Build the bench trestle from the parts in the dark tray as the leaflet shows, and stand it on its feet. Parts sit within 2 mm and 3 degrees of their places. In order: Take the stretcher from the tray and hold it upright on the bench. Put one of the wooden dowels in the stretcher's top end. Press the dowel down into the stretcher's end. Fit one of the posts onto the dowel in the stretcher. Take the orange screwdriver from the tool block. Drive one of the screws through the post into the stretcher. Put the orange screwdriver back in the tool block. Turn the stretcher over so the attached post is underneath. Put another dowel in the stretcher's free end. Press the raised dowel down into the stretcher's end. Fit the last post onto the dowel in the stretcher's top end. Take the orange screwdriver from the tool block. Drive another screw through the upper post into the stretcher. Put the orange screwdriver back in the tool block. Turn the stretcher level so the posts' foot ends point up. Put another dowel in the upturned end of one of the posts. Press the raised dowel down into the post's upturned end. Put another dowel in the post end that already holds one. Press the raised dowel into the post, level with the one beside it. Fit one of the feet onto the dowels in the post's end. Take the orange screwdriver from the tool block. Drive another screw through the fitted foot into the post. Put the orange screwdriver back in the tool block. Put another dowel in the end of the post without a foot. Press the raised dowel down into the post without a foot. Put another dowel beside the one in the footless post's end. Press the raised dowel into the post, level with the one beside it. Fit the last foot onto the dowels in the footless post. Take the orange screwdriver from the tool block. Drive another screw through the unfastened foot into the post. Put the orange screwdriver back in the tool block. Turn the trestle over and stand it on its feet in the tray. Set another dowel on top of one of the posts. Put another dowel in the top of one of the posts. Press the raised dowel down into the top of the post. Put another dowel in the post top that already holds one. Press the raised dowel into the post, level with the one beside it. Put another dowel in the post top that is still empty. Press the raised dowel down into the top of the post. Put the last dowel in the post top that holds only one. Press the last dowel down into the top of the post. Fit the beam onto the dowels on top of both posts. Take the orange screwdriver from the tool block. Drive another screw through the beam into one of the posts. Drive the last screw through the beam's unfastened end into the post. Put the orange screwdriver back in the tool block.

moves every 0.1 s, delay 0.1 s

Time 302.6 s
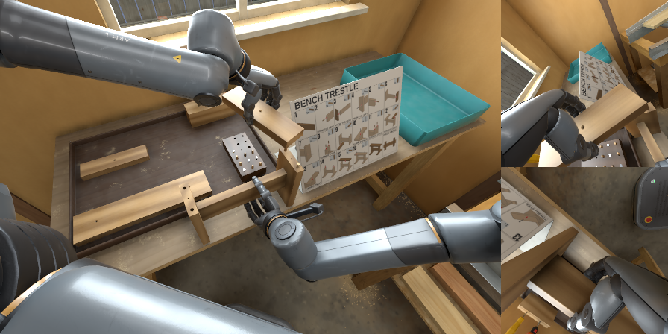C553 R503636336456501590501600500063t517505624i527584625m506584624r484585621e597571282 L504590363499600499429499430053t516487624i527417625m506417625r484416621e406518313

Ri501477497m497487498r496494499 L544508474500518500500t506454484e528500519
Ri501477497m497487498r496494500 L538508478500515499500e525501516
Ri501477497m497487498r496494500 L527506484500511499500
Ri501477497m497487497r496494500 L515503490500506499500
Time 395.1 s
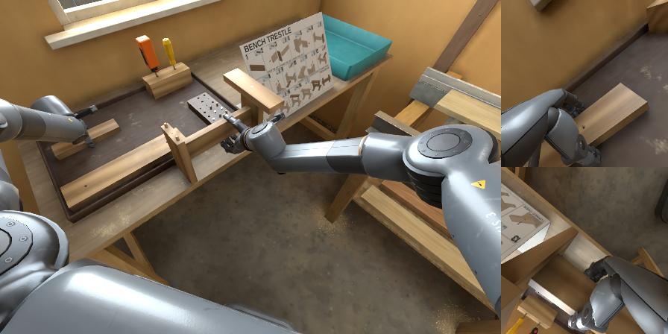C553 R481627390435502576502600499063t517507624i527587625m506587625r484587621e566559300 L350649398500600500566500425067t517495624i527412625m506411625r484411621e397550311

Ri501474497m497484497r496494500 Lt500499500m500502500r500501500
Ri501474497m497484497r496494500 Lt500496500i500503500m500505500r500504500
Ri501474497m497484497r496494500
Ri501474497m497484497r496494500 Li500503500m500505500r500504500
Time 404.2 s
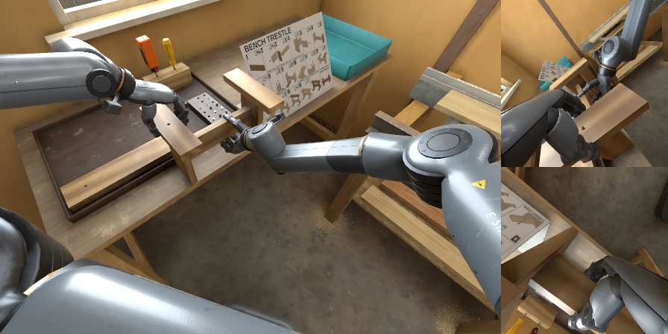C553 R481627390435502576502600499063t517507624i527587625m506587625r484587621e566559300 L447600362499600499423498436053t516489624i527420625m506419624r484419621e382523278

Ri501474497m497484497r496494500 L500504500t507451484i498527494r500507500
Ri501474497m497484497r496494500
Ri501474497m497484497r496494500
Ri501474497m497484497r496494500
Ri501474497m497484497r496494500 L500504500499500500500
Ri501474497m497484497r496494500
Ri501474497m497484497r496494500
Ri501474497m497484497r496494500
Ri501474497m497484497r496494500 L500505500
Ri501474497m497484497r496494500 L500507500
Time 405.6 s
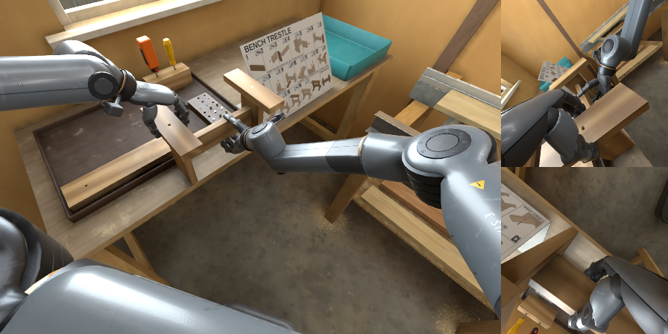C553 R481627391435502576502600499063t517507624i527587625m506587625r484587621e566559301 L447601362499600499423499436053t517489624i527420625m506420624r484420621e382523279

Ri501474497m497484497r496494500 L499511500
Ri501474497m497484497r496494500
Ri501474497m497484497r496494500
Ri501474497m497484497r496494500
Ri501474497m497484497r496494500
Ri501474497m497484497r496494500
Ri501474497m497484497r496494500 L499509500
Ri501474497m497484497r496494500 L499504500
Ri501474497m497484497r496494500 L499501500t503468494i499516497m500509498r500504499
Ri501474497m497484498r496494500 Lt500495500i500503500m500502500r500501500
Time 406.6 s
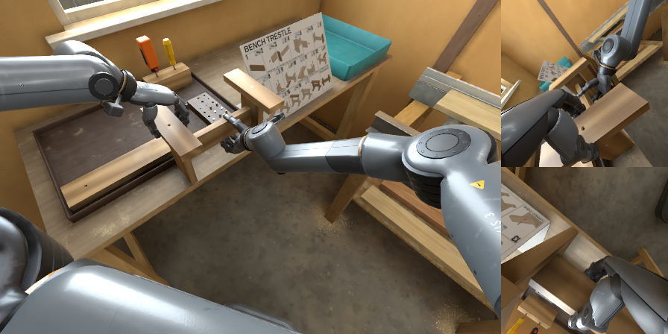C553 R481627391435502576502600499063t517507624i527587625m506587625r484587621e566559301 L447601362499600499423499436053t516490624i527420625m506420624r484420621e382523279

Ri501474497m497484498r496494500 Lt500501500i500499500m500499500r500499500
Ri501474497m497484497r496494500 Lt500501500i500499500m500499500r500499500
Ri501474497m497484497r496494500 Lt500501500i500498500m500498500r500498500
Ri501474497m497484497r496494500 Lt500502500i500498500m500498500r500497500
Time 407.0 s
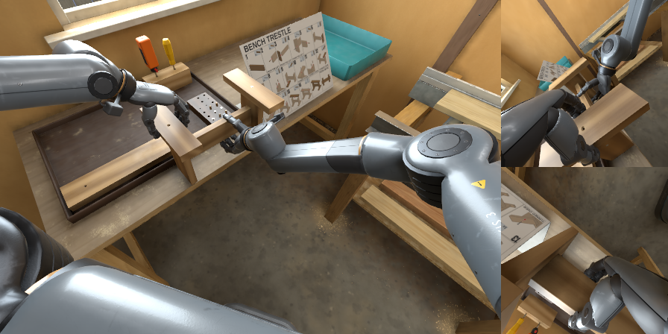C553 R480627390435502576502600499063t517507624i527587625m506587625r484587621e566559300 L447601362499600498423498436058t516492624i527418625m506418624r484418621e382523278

Ri501474497m497484497r496494500 Lt501507499i501493500m500493500r499493500
Ri501474497m497484497r496494500 L500500500i501490500m500490500r499491500
Ri501474497m497484497r496494500 Lt501504500i501493500m500493500r499494500
Ri501474497m497484497r496494500 Lt500500501i500499500m500498500r500498500
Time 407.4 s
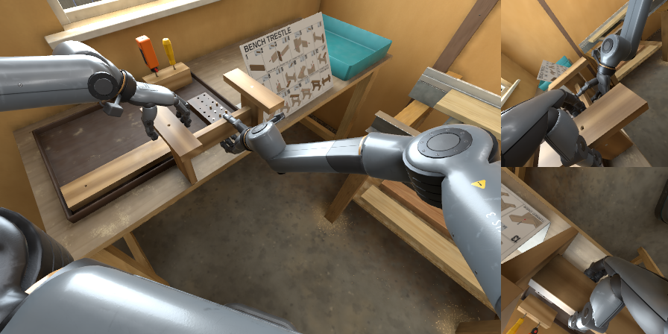C553 R481627390435502576502600499063t517507624i527587625m506587625r484587621e566559300 L447601361499600498423498436073t517498623i528409625m506409624r484410621e382523278

Ri501474497m497484497r496494500 L500498501t500498501m500502500r500501500
Ri501474497m497484497r496494500 L500493501t500498500
Ri501474497m497484497r496494500 L500488501m500501500
Ri501474497m497484497r496494500 L500484501
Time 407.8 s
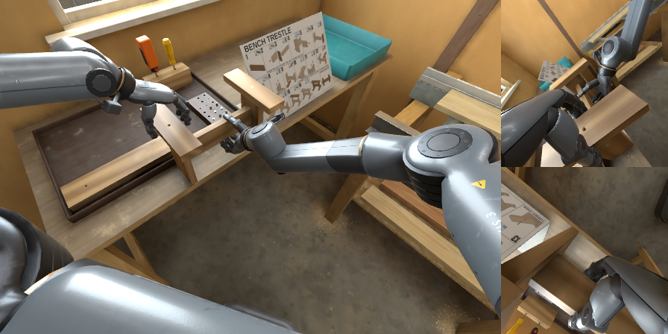C553 R481627390435502576502600499063t517507624i527587625m506587625r484587621e566559300 L447599362499600498423498436071t517497624i528410625m506410624r484410621e382523278

Ri501474497m497484497r496494500 L497485499
Ri501474497m497484497r496494500 L490491493e496504485
Ri501474497m497484497r496494500 L485496489501500499500
Ri501474497m497484497r496494500 L480499485
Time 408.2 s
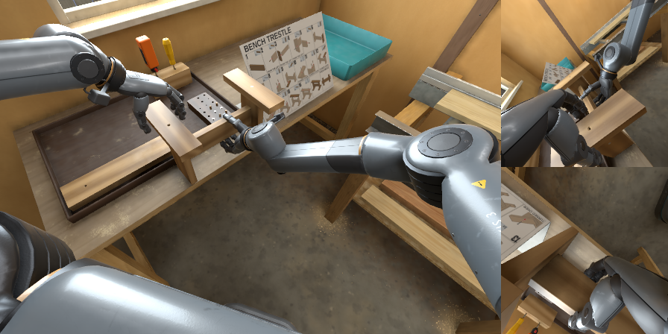C553 R480627390435502576502600499063t517507624i527587625m506587625r484587621e566558300 L444593360499600499423498436070t517497623i528410625m506410624r484410621e381523274

Ri501474497m497484497r496494500 L481502486
Ri501474497m497484497r496494500 L489505492500500500500
Ri501474497m497484497r496494500 L495507498
Ri501474497m497484497r496494500 L498508500
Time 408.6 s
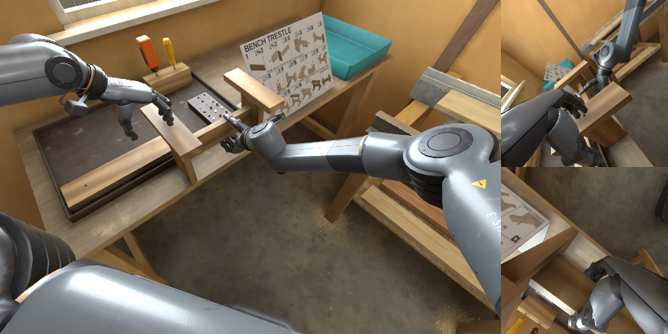C553 R481627390435502576502600499063t517507624i527587625m506587625r484587621e566558301 L439594355500600500423500436070t517497623i528410625m506410624r484410621e380524265

Ri501474497m497484497r496494500 L500509501
Ri501474497m497484497r496494500 L500510500
Ri501474497m497484497r496494500 L499512500
Ri501474497m497484497r496494500 L499514500
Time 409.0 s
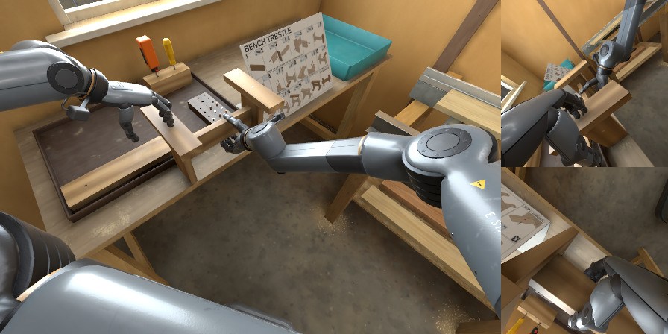C553 R481627391435502576502600499063t517507624i527587625m506587625r484587621e566559301 L438596356501600502423502436070t517497623i528410625m506411624r484410621e380524265

Ri501473497m497484497r496494500 L499517500m500498501
Ri501473497m497484497r496494500 L499519500
Ri501473496m497484497r496494500 L499520500m500497502
Ri501473496m497483497r496494500 L498522500
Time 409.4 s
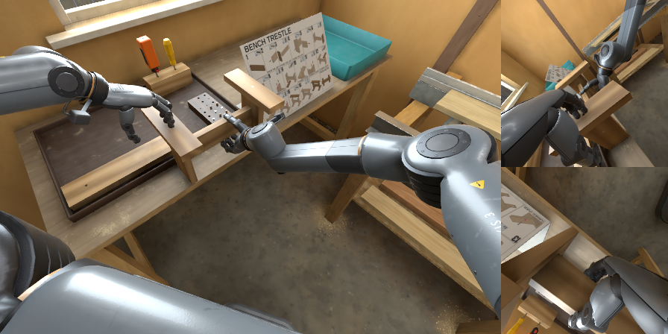C553 R481627391435502576502600499063t517507624i527587625m506587625r484587621e566559301 L439597356503600504423505436069t517497623i527411624m506412624r484410621e380524265

Ri501473496m497483497r496494500 L498523500i500499501m500496502
Ri501473497m497484497r496494500
Ri501473497m497484497r496494500
Ri501473496m497483497r496494500 Lm500495502
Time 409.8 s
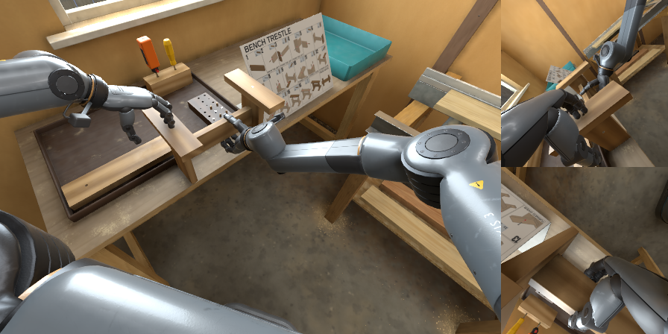C553 R481627391435502576502600499063t517507624i527587625m506587625r484587621e565559302 L439597356505600505423507436069t517497623i527411625m506412624r484410621e380524266

Ri501473496m497483497r496494500
Ri501473496m497483497r496494500 Lm500494502
Ri501473497m497484497r496494500 Li500498501m500494503
Ri501473497m497484497r496494500 L499517501
Ri501473497m497483497r496494500 L499507501m500493503
Ri501473496m497484497r496494500 L500497501
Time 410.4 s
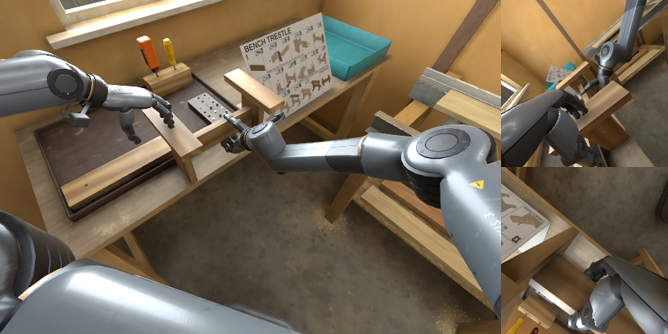C553 R481627391435502576502600499063t517507624i527587625m506587625r484587621e566559302 L439597356505600505423507436069t517497623i527411625m506411624r484410621e380524265

Ri501473496m497484497r496494500 L500488501i500499499m500493502
Ri501474497m497484498r496494500 L500481501i500501499m500496500e499503500
Ri501474497m497484498r496494500 L500475501m500503498
R499502501i501474497m497484498r496494500 L497476506499498501500t500496500i500501500m500499498r500504500
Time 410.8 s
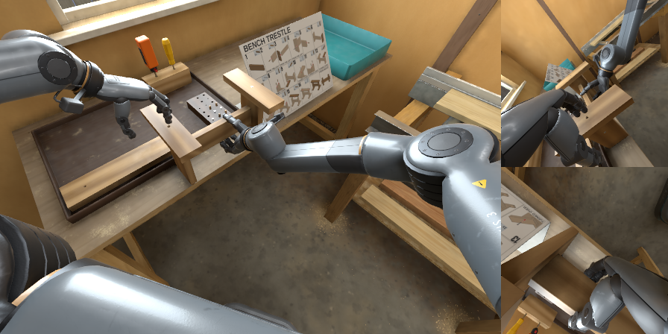C553 R480627390434502576502600499063t517507624i527586625m506587625r484587621e566558300 L438591355500600500423500436073t517497623i528410625m506405626r484410621e380525263

Ri501474497m497484497r496494500 L493486519499493500500i500504500m500504498
Ri501474497m497484497r496494500 L489494535500487500500m500504499
Ri501474497m497484497r496494500 L485497547500482500500
Ri501474497m497484497r496494500 L483497553500480500500m500505500
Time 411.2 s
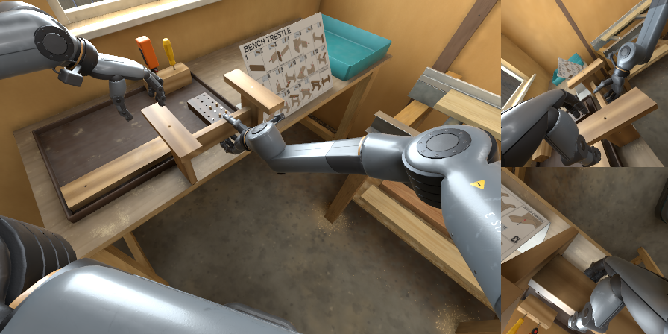C553 R481627390435502576502600499063t517507624i527586625m506587625r484587621e566559301 L435585365500600499433499426065t517493623i527414625m506409624r484414621e380524268

R499502501i501474497m497484497r496494500 L483497555501479500500t500495500i500502500m500501500
Ri501474497m497484497r496494500 L483497556501479500500t500499500i500501500m500501500
Ri501474497m497484497r496494500 L483497555501479500500m500502500
Ri501474497m497484497r496494500 L483497555501479500500i500499500
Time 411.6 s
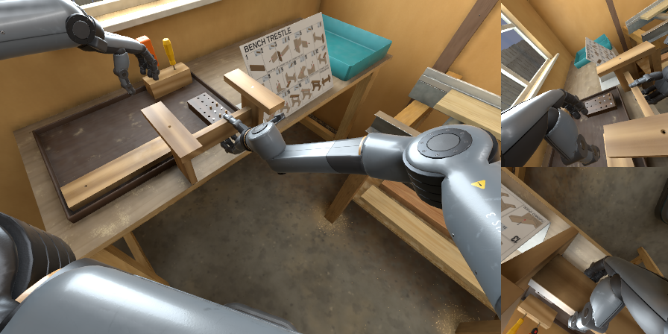C553 R481627390435502576502600499063t517507624i527586625m506587625r484587621e566559300 L427584388500600499459499409061t517491623i527415625m506412624r484414621e384522283

Ri501474497m497484498r496494500 L482496555501479500500
Ri501474497m497484498r496494499 L482497555501478500500
Ri501474497m497484497r496494499 L482497555501478501500e527501539
Ri501474497m497484497r496494500 L484497551501481501500e530501538
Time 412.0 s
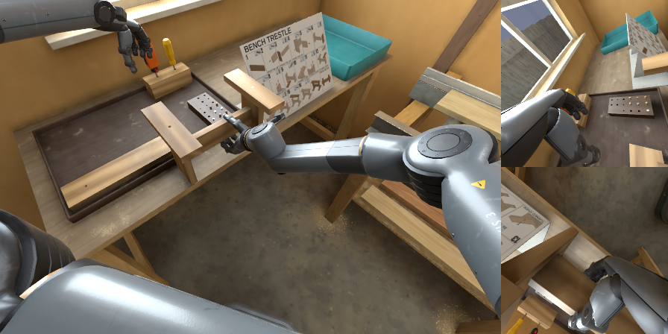C553 R481627390435502576502600499063t517507624i527586625m506587625r484587621e566559300 L421582409500600499485499401061t517492623i527414625m506414624r484414621e392523300

Ri501474497m497484497r496493500 L488497539501485501500
Ri501474497m497484497r496493500 L491499525501490500500
Ri501474497m497484497r496493500 L495499512
Ri501474497m497484497r496494500
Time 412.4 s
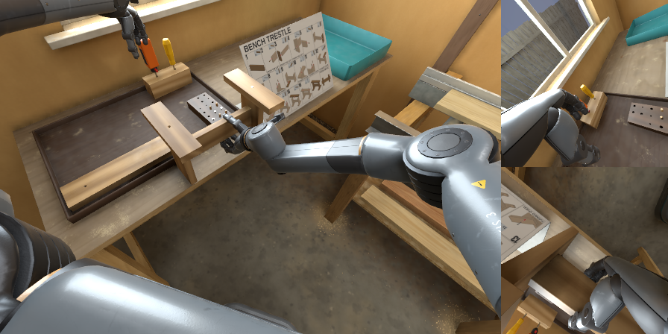C553 R481627390435502576502600499063t517507624i527586625m506587625r484587621e566559300 L415581426500600499509499400061t517492623i527414625m506414624r484414621e402524313

Ri501474497m497484497r496494500 L499502501501500501500
Ri501474497m497484497r496494500
Ri501474497m497484497r496494500
Ri501474497m497484497r496494500
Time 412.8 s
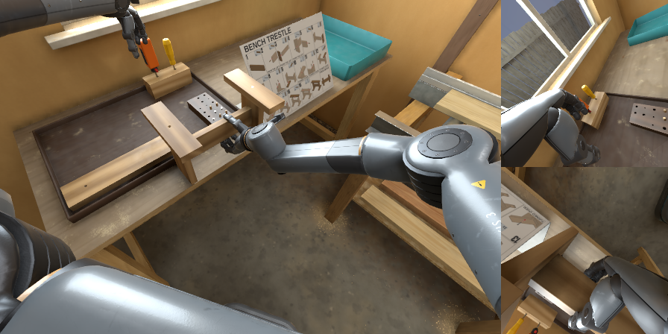C553 R481627390435502576502600499063t517507624i527586625m506587625r484587621e566559300 L415581426500600500509500400061t517492623i527414625m506414624r484414621e403524313

Ri501474497m497484497r496494500
Ri501474497m497484497r496494500 L499501502
Ri501474497m497484497r496494500
Ri501474497m497484497r496494500 L499501502
Ri501474497m497484497r496494500
Ri501474497m497484497r496494500
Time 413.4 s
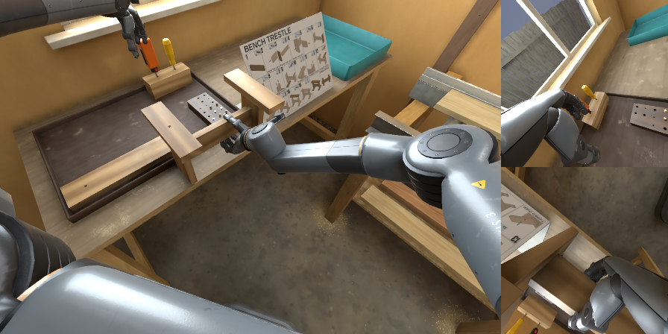C553 R481627390435502576502600499063t517507624i527586625m506587625r484587621e566559300 L415581427499600500509500400061t517492623i527414625m506414624r484414621e403524313

Ri501474497m497484497r496494500
R499498501i501474497m497484497r496494500
R499495501i501474497m497484497r496494500
R500491499i501474496m497484497r496494500
R503488496i501473496m497483497r496494500
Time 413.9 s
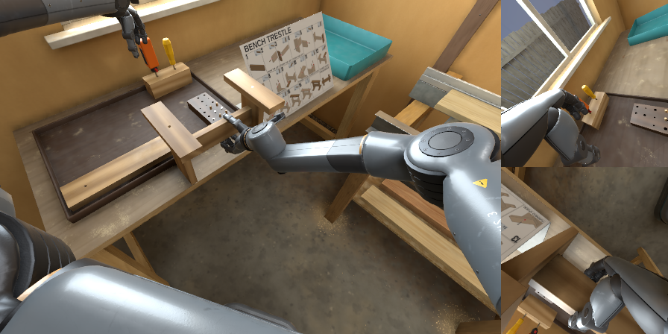C553 R481627390435503576502600499063t517507624i527587625m506587625r484588621e566558300 L415581426500600500509500400061t517492623i527414625m506414624r484414621e403524313

R506488493i501472497m497482497r496493500
R508490491i501471497m497481497r495493500
R507494491i501471497m497481497r495493500 L501498497
R505496494i501471497m497480497r495493500
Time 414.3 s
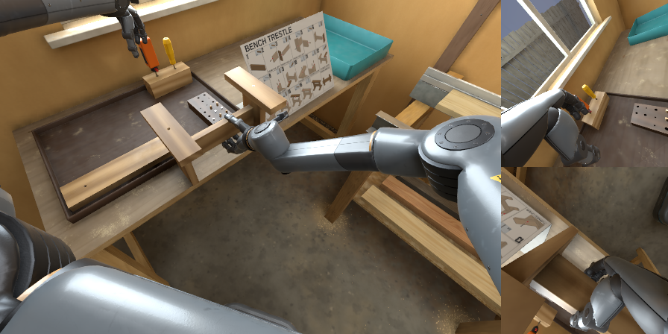C553 R483624387435503576503600499063t514510624i527589625m506590625r483591621e570554300 L415581426500600500509500400061t517492623i527414625m506414624r484414621e404524313

R502497497t508546487i501471497m497480497r495493500
Ri501471497m497480497r495492500
Rt509546487i501471497m497480497r495492500
Ri501471497m497480497r495492500
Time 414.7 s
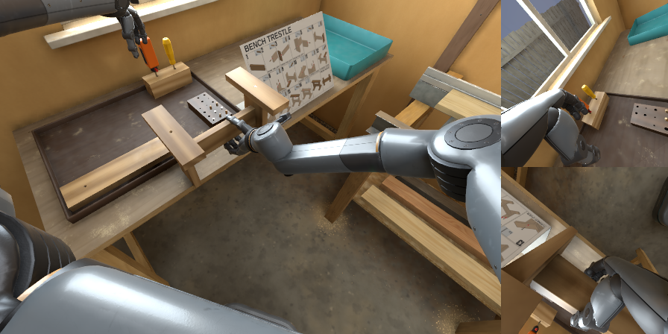C553 R484624386435502576503600499063t514510624i527589625m506590625r483592621e572554299 L415582426500600500509500400061t517492623i527414625m506414624r484414621e403524312

R501497498i501471497m497480497r495492500
Ri501471497m497480497r495492500
R501497497i501470497m497480497r495492500 L502499497 B501500501
R500497496i501470497m497480497r495492500 L501499496 B503500502
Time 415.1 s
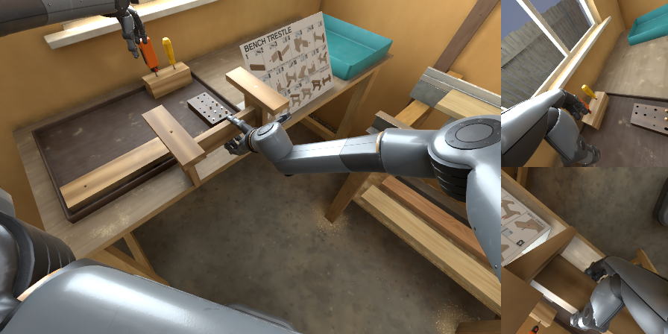C553 R484624386435502576503600499063t515510624i527589625m506590625r483592621e572554299 L415581426500600500509500400061t517492623i527414625m506414624r484414621e403524313

R500497495t509545487i501470497m497480497r495492500 L500498495 B504500503
R500498495i501470497m497479497r495492500 L500499495 B505500504
R501498494499501501500i501470497m497479497r495492500 L501499494 B505500504
R501497492t509545487i501470497m497479497r495492500 L502498493 B506500505
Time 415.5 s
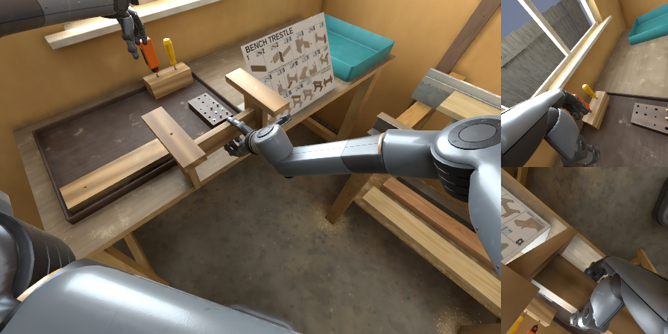C553 R484624384435502576503600499063t515510624i527590625m506591625r483592621e573554299 L415582425500600500509500400061t517492623i527414625m506414624r484414621e402524311

R502496491i501470497m497479497r495492500 L503498492500501500500 B508500505
R502496490500501502500i501470497m497479497r495492500 L504498492 B509500506
R503498490i501470497m497479497r495492500 L505499493500501500500 B509500507
R503498489499501501500i501470497m497479497r495492500 L505499492500501500500 B510500508
